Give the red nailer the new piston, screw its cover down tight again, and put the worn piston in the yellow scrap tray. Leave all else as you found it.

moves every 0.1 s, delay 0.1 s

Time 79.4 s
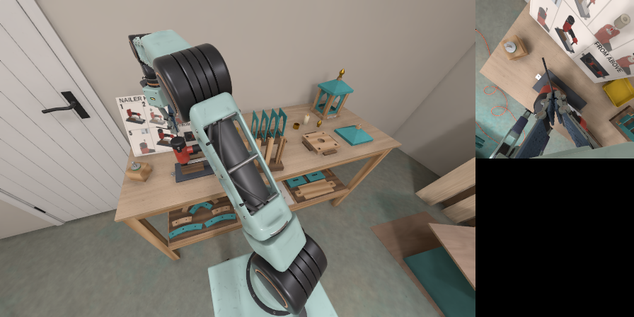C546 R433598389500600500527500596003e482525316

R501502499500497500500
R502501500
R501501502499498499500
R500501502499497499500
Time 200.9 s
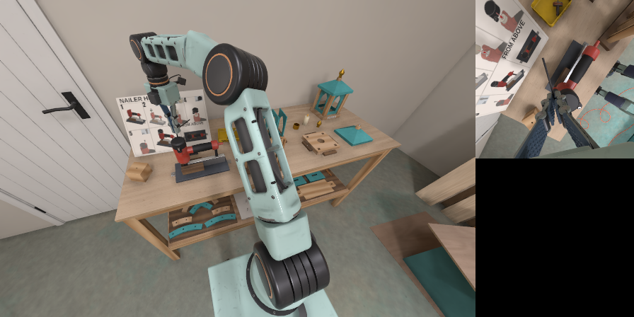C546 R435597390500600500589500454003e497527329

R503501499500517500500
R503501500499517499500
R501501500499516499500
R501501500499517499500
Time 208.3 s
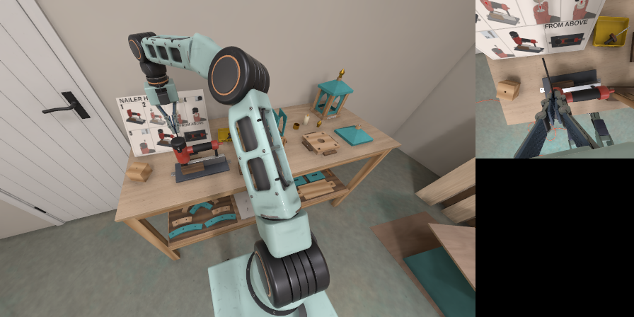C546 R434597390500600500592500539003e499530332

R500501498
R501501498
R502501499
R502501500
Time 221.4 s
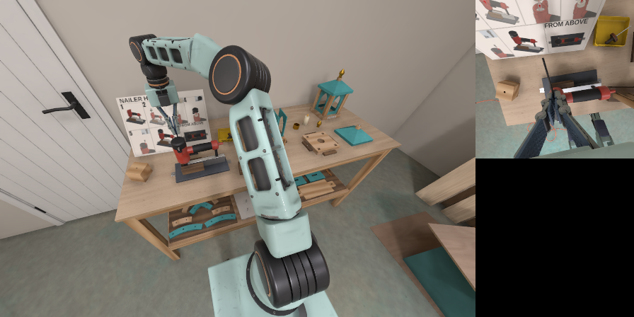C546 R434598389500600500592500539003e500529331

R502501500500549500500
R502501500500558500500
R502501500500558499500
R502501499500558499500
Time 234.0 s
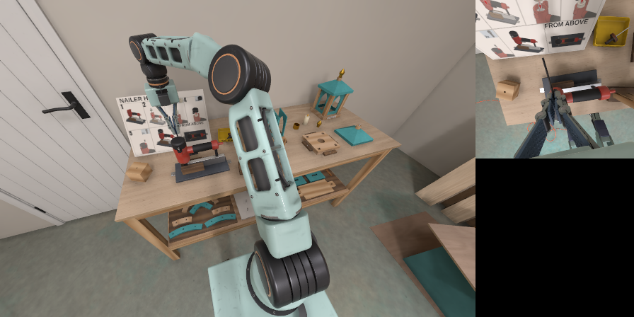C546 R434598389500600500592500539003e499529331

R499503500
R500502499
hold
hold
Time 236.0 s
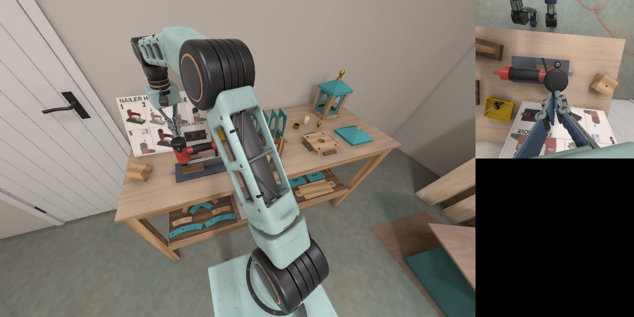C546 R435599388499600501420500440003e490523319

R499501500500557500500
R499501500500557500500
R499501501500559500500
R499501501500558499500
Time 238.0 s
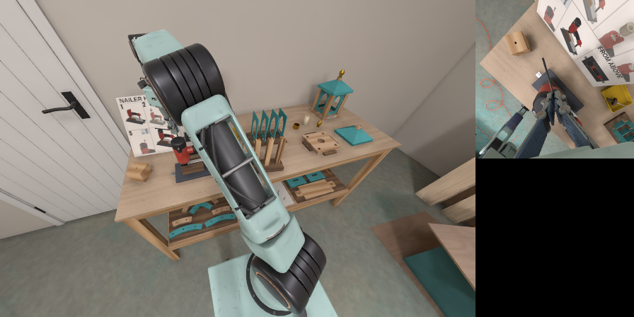C546 R434597389500600500516500599003e480525314

R500500498500444500500
R501500498500442500500
R501500498500442500500
R501500499500442500500
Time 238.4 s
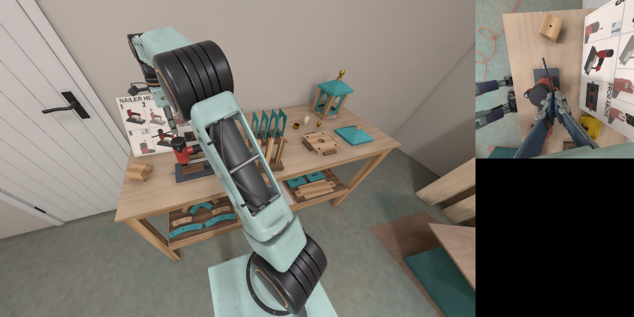C546 R433597388500600500452500587003e483524315

R502500500500443500500
R502500500500442499500
R502500500500442499500
R502500500499441500500
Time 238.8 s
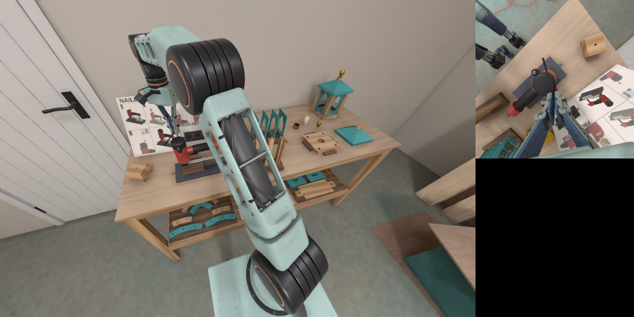C546 R434597388500600501400500508003e487523317

R502501500499442500500
R501501501500442500500
R501500501500442500500e510501509
R501500502500442500500
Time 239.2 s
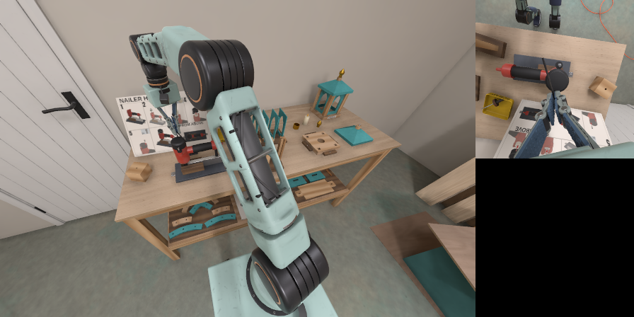C546 R435598388500600500431500428003e490523320

R501500503500443500500
R500501502500442500500
R499501502500442500500
R499500502500443500500
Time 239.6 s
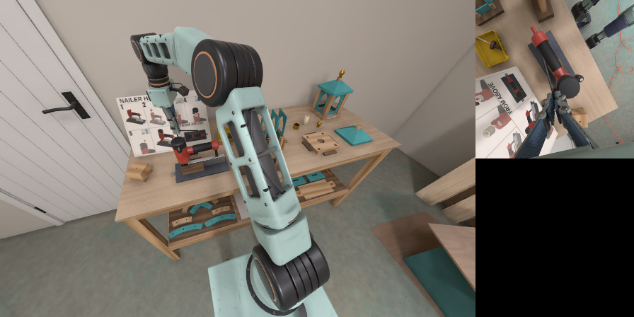C546 R435598389500600500513500401003e494524324

R499500501500441499500
R499500501500441500500
R498500501500442500500
R498500501500443500500
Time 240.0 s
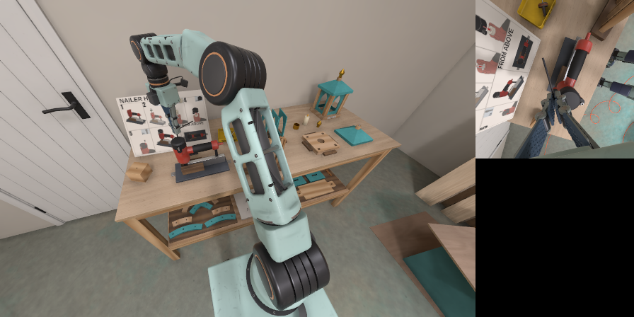C546 R435598389500600500578500438003e497526327

R498501500500442500500
R498501500500446500500
R499501500500467500500
R499503499500489500500
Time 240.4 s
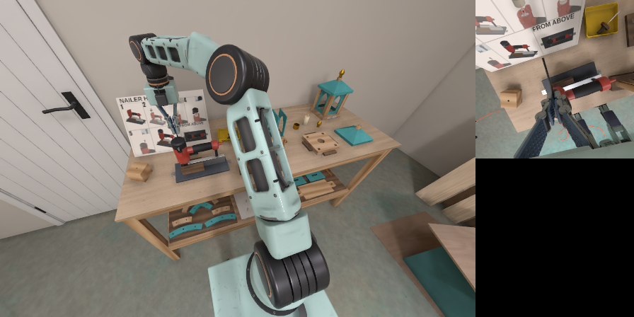C546 R434598389500600500596500529003e499529330

R500504500
R500504500
hold
hold
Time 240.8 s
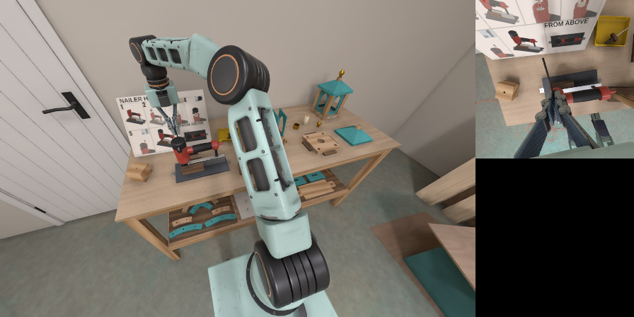C546 R434599389500600500592500539003e499529331

R501501500500525500500
R502501501500549500500
R502501500500557500500
R502501500500558500500
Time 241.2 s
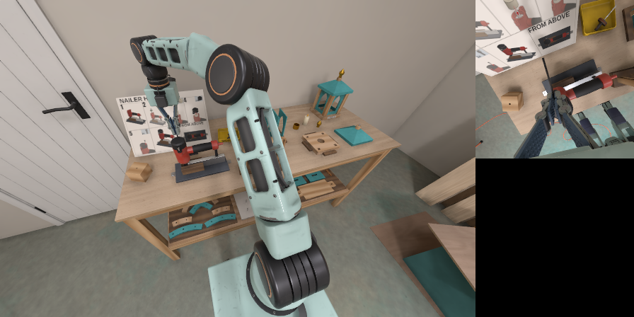C546 R434599390500600500600500503003e498528330

R502501499500557500500
R502501499500557499500
R502501499500557499500
R501501498500559500500
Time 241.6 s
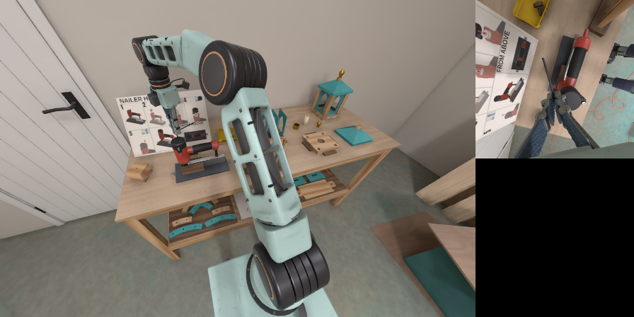C546 R435599389500600500566500425003e496525326

R501501498500558500500
R501501498500557499500
R500501498500557499500
R500501498500554500500
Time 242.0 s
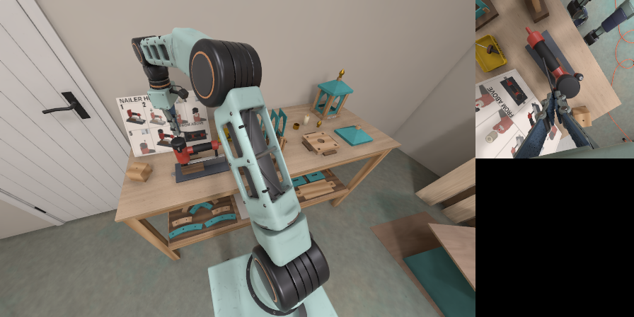C546 R435599388500600501483501401003e493524322

R500500501500481500500
hold
hold
hold
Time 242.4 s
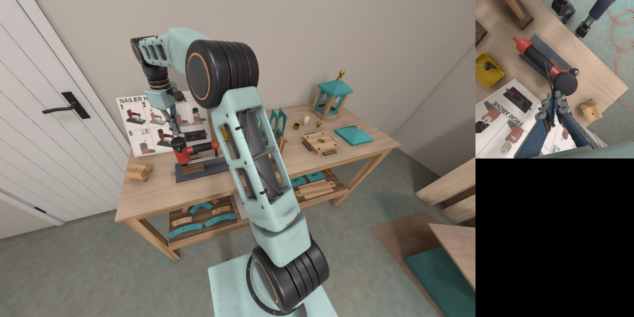C546 R435599388500600500476500403003e492524322

hold
R500500500500506501500
R500501500500512501500
R500501500500514500500
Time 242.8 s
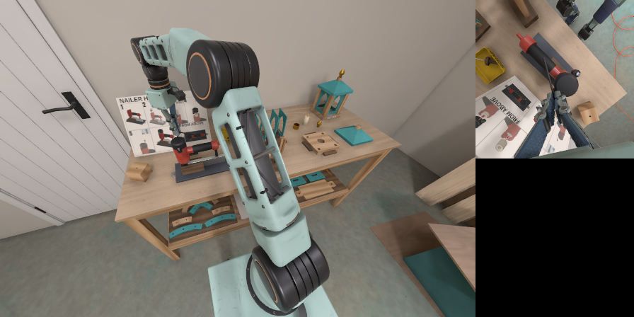C546 R435599388500600501476500403003e492524322

R500501500500514500500
R500501500500514500500
R500501500500514500500
R500501500500515500500
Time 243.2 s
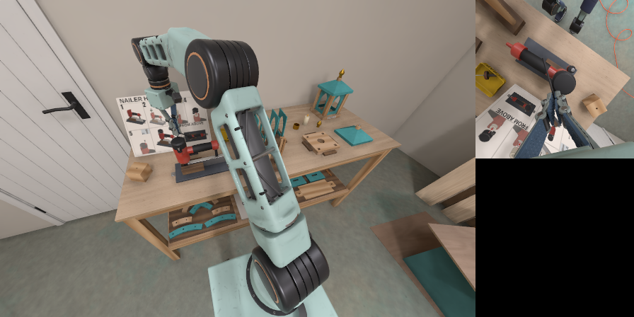C546 R435599388500600500456500410003e492523321

R500501500500514500500
R500501500500509500500
R500501500501504500500
hold
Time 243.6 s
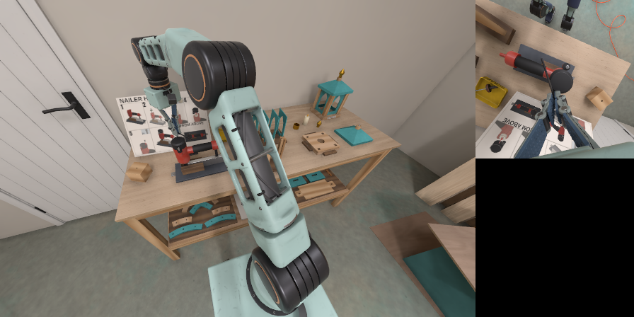C546 R435599388500600500441500419003e491523321

hold
R500501500500506500500
R500501500500510500500
R500501500500512500500
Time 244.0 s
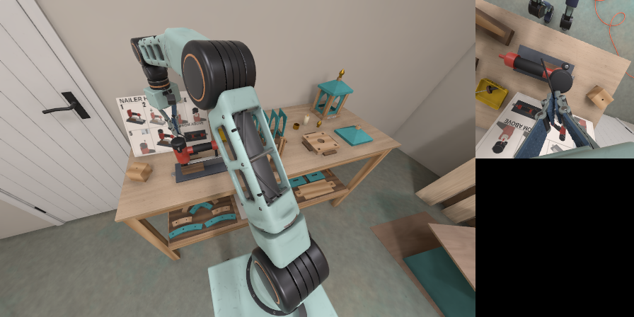C546 R435599388500600500438500422003e491523320

R500501500501512500500
hold
R500501500501503500500
hold
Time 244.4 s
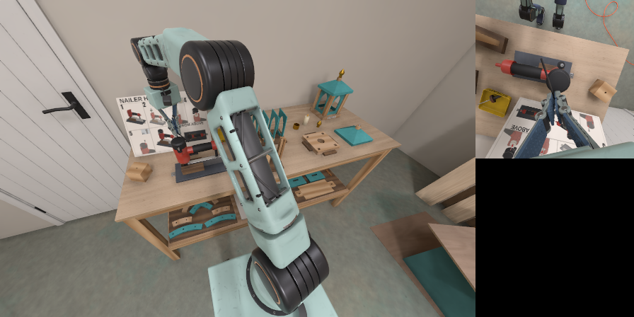C546 R435599388500600500428500430003e490523320

hold
R501501500500493500500
R501501500500487500500
R501500500500490500500
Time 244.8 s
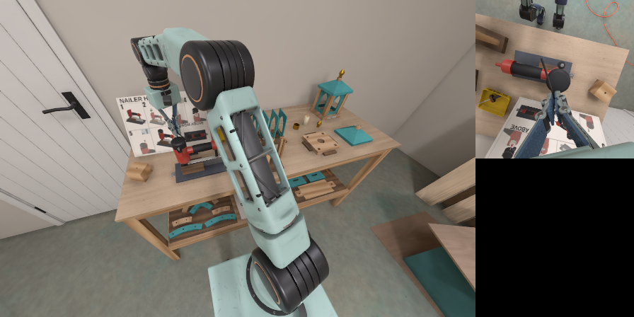C546 R435599388500600500431500428003e490523320

hold
R500497500
R500495500
hold
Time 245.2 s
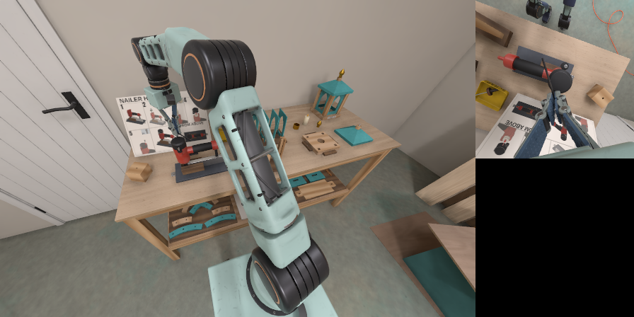C546 R435599388500600500437500422003e491523320

R500499500
hold
hold
R500492500
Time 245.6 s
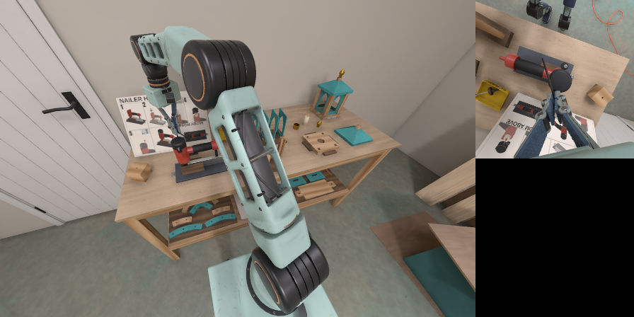C546 R435598388500600500437500422003e491523320

R500485500500497500500
R500483499501482500500
R501485498500465499500
R501486495500455499500
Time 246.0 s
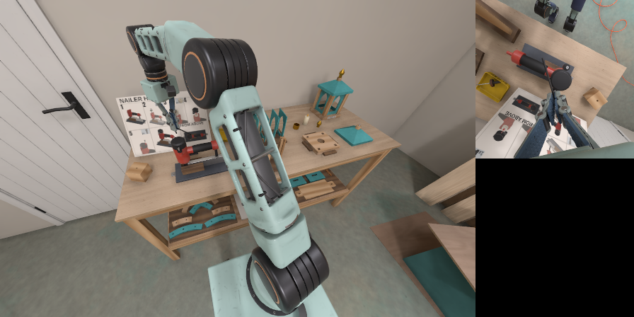C546 R435592388500600501454501411003e491523320

R501490491500453500500
R503494488500451500500
R504498486500452500500
R503500486500452499500
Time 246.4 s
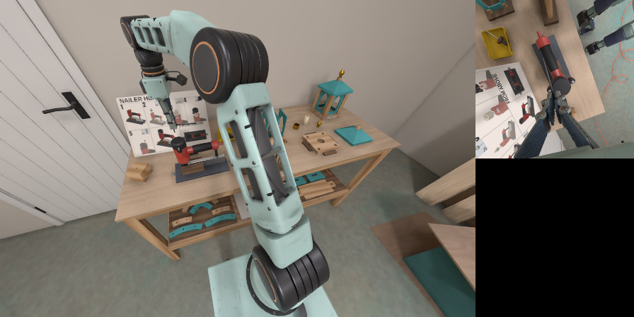C546 R436588384500600501515501401003e495520319

R503500486500451499500
R503501485499451499500
R504501485499452500500
R503500486500452500500
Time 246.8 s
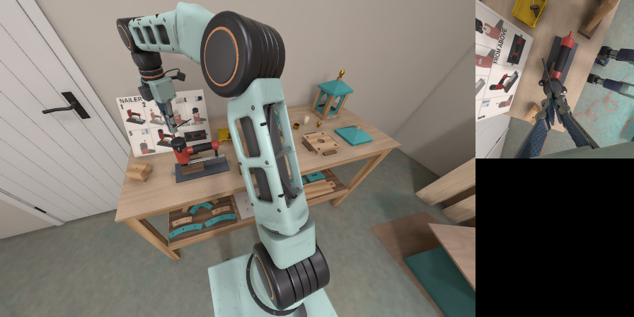C546 R438588377500600501583500444003e500517316

R503500486500451500500
R503500485500451500500
R503501486499454500500
R502500492499472499500
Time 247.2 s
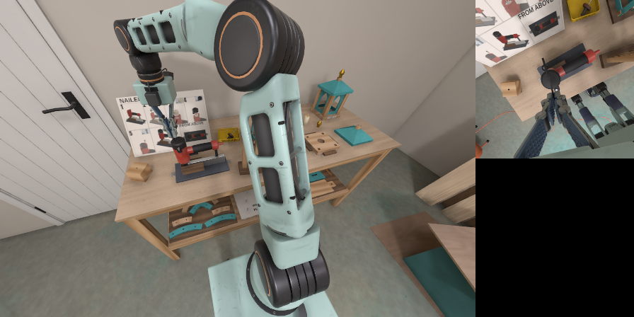C546 R439588371500600501599500515003e506514314

R501500498500491499500
hold
hold
hold
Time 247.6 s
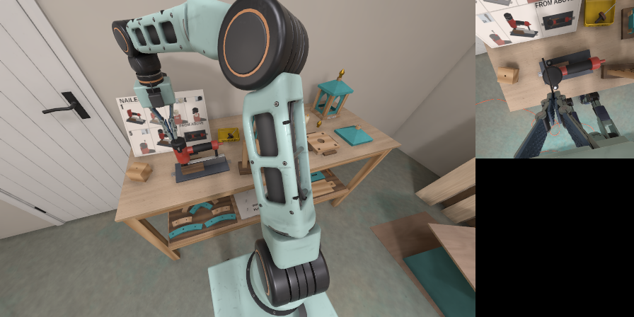C546 R439589369501600500595499531003e507514314

R500508502500500501500
R501515504
R502519505
R501517504
